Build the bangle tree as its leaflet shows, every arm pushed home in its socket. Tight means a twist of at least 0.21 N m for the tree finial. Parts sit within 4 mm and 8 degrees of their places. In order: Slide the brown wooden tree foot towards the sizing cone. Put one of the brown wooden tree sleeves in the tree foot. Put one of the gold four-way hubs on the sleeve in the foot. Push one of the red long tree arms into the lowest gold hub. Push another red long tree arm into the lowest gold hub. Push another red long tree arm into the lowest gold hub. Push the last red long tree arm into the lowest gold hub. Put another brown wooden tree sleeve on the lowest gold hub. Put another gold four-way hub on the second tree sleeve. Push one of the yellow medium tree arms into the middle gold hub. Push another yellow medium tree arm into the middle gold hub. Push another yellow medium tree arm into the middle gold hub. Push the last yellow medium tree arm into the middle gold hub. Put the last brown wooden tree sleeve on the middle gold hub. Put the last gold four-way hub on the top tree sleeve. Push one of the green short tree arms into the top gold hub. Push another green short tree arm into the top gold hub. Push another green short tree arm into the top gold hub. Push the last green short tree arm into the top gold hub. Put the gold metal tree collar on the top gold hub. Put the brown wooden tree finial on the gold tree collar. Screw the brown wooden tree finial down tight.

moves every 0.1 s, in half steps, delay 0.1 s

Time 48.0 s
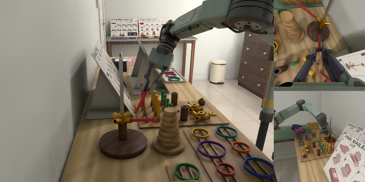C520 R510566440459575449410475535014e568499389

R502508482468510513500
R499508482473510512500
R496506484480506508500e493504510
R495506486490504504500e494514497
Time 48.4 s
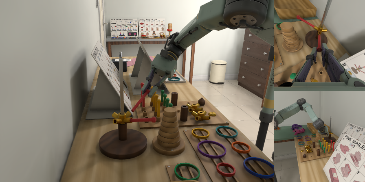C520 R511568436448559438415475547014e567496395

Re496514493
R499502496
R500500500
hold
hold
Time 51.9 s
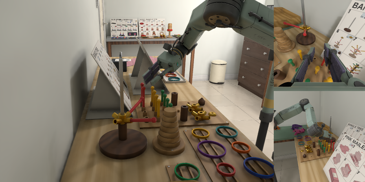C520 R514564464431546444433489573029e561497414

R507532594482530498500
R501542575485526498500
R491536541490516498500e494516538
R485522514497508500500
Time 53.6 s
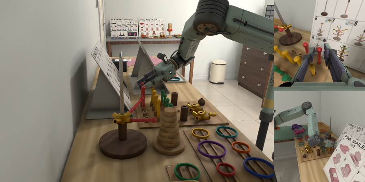C520 R507575478421541454449500586029e557504429

R500500500
hold
hold
hold
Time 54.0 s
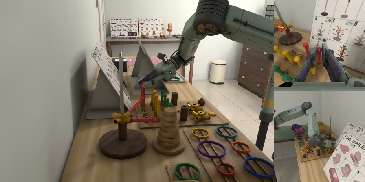C520 R507575478421541454449500586015e557504429

hold
hold
R500480500
R499458499
R493432487506502497500
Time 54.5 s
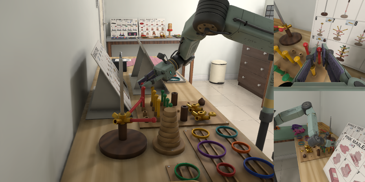C520 R507574478421541454449500586015e557503428

R483422472509502495500e518466431
R467424446516504491500e519488388
R453438429522504488500e517524359
R446444414529506487500e528532350
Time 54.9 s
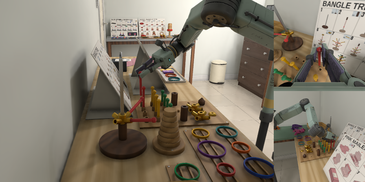C520 R504560473422547458451497587015e560497415

R444446413529506487500e536538361
R446444414527506488500e539540383
R446446414527506488500e543536398
R446446411529506487500
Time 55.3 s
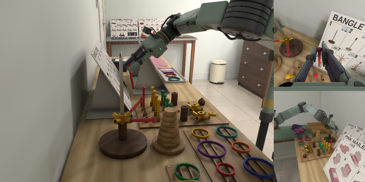C520 R495550458426560470453486587015e567505387

R447446413529506487500
R446448411528506486500
R447456410528506486500
R452466406530506486500
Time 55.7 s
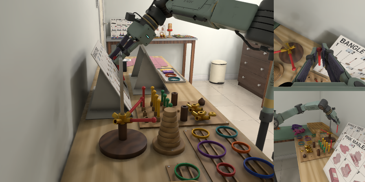C520 R482537437433573488454472584015e575509372

R456480402532506487500
R461500392532506484500
R468520394532506484500
R477538399529506487500
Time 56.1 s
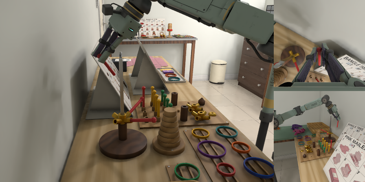C520 R473533417441580508454459579015e579516366

R484554403527506488500
R491568408525506488500
R496576416522504488500
R501582418520504490500
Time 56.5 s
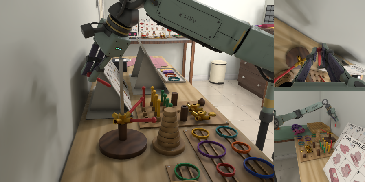C520 R469543397450582527453448571015e581526361

R502580422520504490500
R503580424519504488500
R505572438516502491500
R509552465510502493500
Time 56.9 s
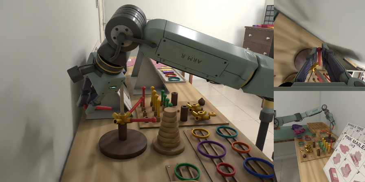C520 R469560380457581541451441564015e582536360

R512530489506500497500
R507512502
hold
hold
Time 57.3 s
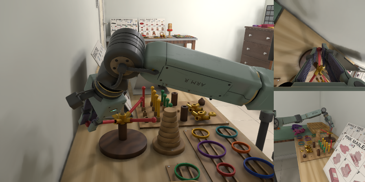C520 R471567376460580545449439561015e583540360

R503500503
R504502504
R508504509
R509506513
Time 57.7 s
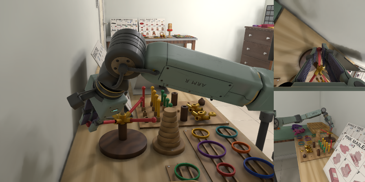C520 R471567377460580545449440562015e583541359

R512508516
R513508518
R513510520e510520493
R512508519
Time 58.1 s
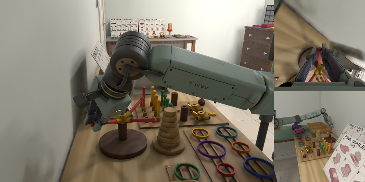C520 R474569380460580545449440562015e586543358

hold
R503500503
hold
hold
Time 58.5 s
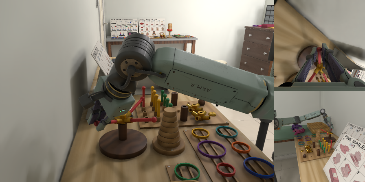C520 R475570382459580545449440561015e587545357

R501502501500502500513
hold
hold
hold
hold
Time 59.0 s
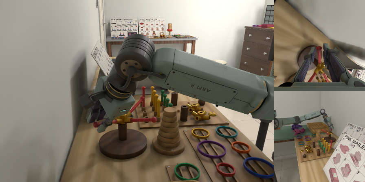C520 R475570382460580545450440562027e587545357

hold
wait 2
R507482490
R520466484497500500500
R548456496490500507500
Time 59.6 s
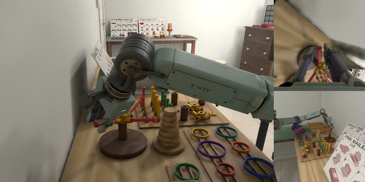C520 R476569382460580545450440562028e587545357

R576458520481500515500
R590470545475500520500
R589482565471502524500
R579494580469504526500e565510473
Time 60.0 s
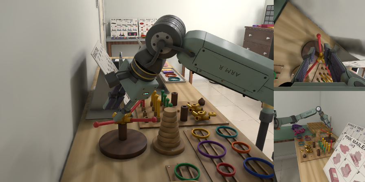C520 R489561384452580535455443569028e601544348

R566500586471504524500e545506483
R556506593469502523500e520498492
R548508597468502524500
R541514604468502524500
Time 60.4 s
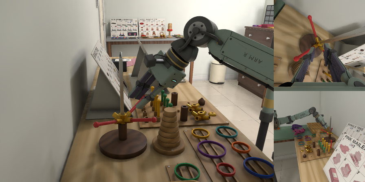C520 R503560401438577518465453581028e612545343

R534516608469502526500
R525520610471502524500
R523522614468504524500
R521522614468502524500
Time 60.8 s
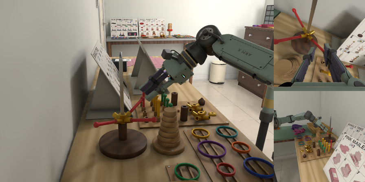C520 R511563423425567503474467590028e603542347

R521522611469502526500
R521522617469502526500e370456603
R522522616468502524500e370422633
R518520608468502524500e382400652
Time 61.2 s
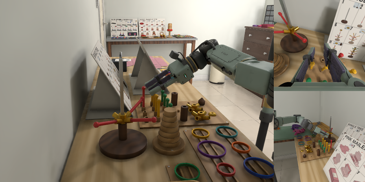C520 R515568446415551491480484597028e580537362

R512520595474502522500e408408660
R499514561484500515500e447438614
R487512531490500507500e476466563
Re495486518
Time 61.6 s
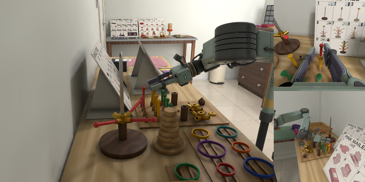C520 R518572465408535484482499598028e560519392

hold
R500500500501500499500
hold
R496502498
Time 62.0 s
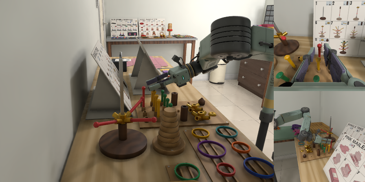C520 R516573466408534483482500598028e560517394

R483508496e501486501
R471512495e503472506
R468512494e504472504
R471510495
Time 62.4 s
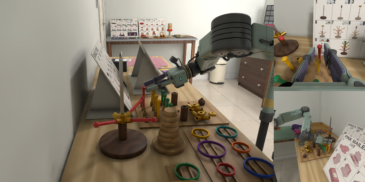C520 R513574466408534483482500598028e560515395

R482506498
hold
hold
R501500499501500499473
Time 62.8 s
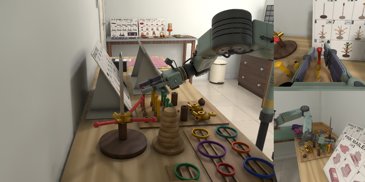C520 R509576465408534483482500598028e560514395

hold
R500500500
hold
hold
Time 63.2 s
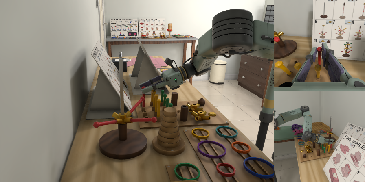C520 R509576465408535483482500598017e561514394

hold
hold
hold
R500482500
R499460499
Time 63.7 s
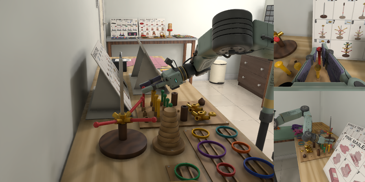C520 R509575465408535483482500598014e560514395

R489442488497502494500
R477442475495504488500
R457462456491508478500
R440486441487510471500e546488425
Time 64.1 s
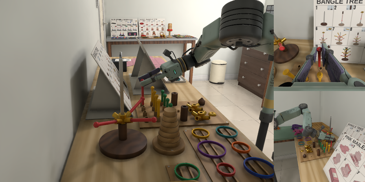C520 R508567463409537483482501598014e565507390

R435502435487512468500e541504432
R435506435487512465500e534516442
R438506438487512465500e523518460
R442506442487512465500e515510475
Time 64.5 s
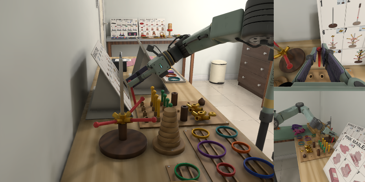C520 R494565450418556485492514599014e573506377

R444504448487514468500
R447504454486514467500
R449502457486512467500
R451502461486512467500
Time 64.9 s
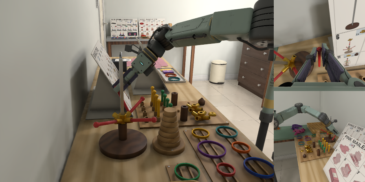C520 R482566439433573486505524597014e575506375

R453502464486512467500
R455502468486510467500
R457502474486510467500
R458500478486512467500
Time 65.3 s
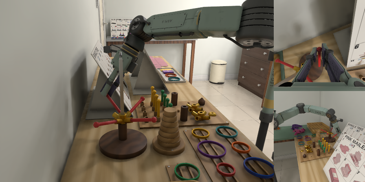C520 R472566432451586483520530593014e569507382

R463500480484512468500
R465500483484512468500
R470500485486512470500
R477502483488510473500
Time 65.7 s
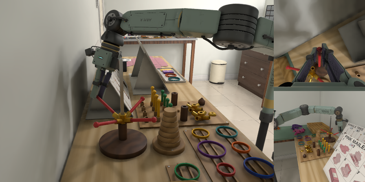C520 R464566427471593477535532588014e561511396

R489504483492506483500
R501504486495504491500
R505502490
hold
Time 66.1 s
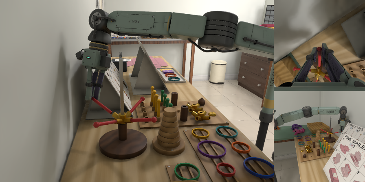C520 R462567425483595473544531584014e556514408

hold
hold
R503502497499498499500
R507502493
R510504491497498500500
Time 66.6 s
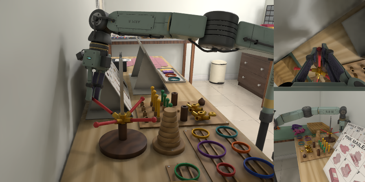C520 R462567424484595473544532584014e556514408

R513504491
R517508489
R519508488
R519508485
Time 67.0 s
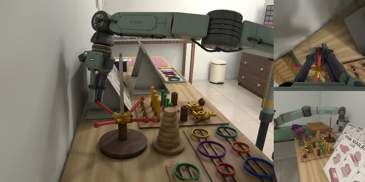C520 R465568422484594471543533584014e558513403

R518506487
R512504492501498499500
hold
hold
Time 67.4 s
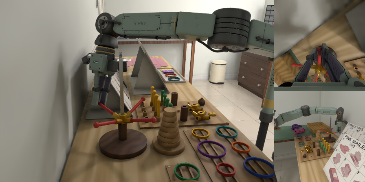C520 R468569420484594472543533584015e560512398

R503504497500500500513
hold
hold
hold
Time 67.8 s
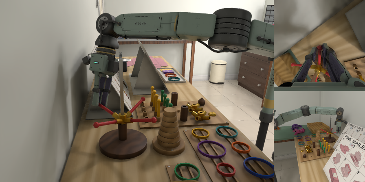C520 R469570419484595472543533584022e560512397

hold
hold
hold
R503480506
R509460516500498500515
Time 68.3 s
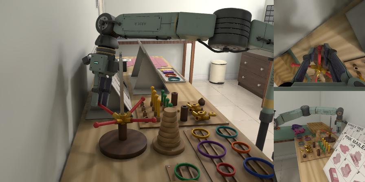C520 R469570419484595472543532584028e560512397

R537456534503494506500
R566470551507490513500
R585488560509486519500
R596500566510482523500e534488439
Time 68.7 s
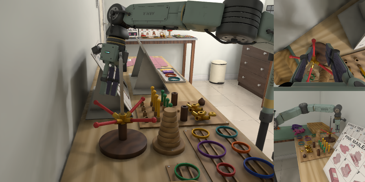C520 R478562427479594473537533587042e563506393

R598508568510480523500e529502446
R593510569513480523500
R595512573513480523500e514508474
R593512572513478523500e501524483
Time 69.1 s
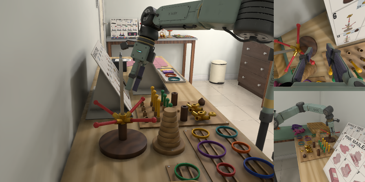C520 R497563441466591477519531593043e570504382

R592514573513478526500e493516501
R593514575513478526500e489500515
R592514576513478526500e482494533
R590516575513476526500
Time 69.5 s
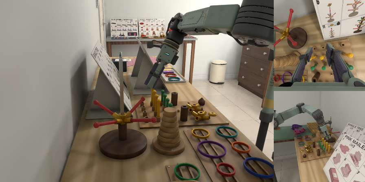C520 R516566456452585479499524597043e570506382

R587522574513476526500
R590528575513478529500
R588534572512478527500e460494604
R585542569513478526500e461502620
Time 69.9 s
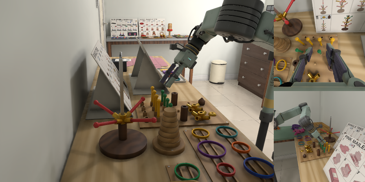C520 R535571471439576478480513597043e563505394

R574550560512480522500
R563556548509484519500e472524615
R534548528507490513500e488508582
R507532510503494506500e498494540
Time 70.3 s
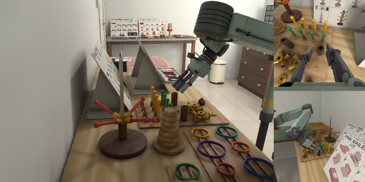C520 R549581483431567474467502594043e556508419

R494516500e502494511
hold
hold
hold
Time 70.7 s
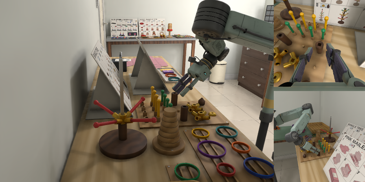C520 R549584483430567473465501594043e556507425

hold
R492508497
R483516494
R475522490503500500500
R473524492
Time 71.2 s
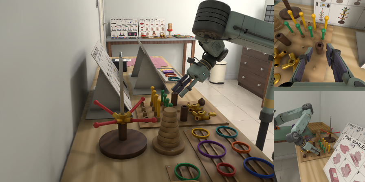C520 R547585482431567474465501594043e556507423

R476522492
R483516494
R493508495
hold
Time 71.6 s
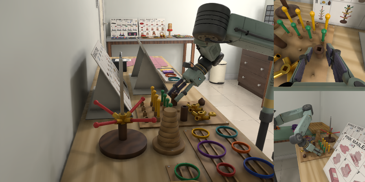C520 R542590481431567474465499594043e555509421

R500500500
R500500500500500500460
R500500500500500500460
R500500500500500500460
R500500500500500500462
